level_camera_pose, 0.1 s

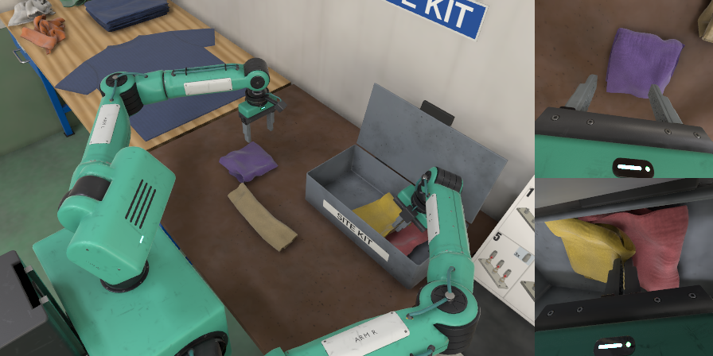R 338 972 763, -27 95 17, 58 31 -76, 4. L -44 896 1078, 0 100 0, -79 1 -62, 76. Base. Camera 1012, -1 71 70, 100 2 0
R585743441473595517558531424004 L489724519500600500421501438076 B500500500

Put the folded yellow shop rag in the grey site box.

R585743440473595517558530424006
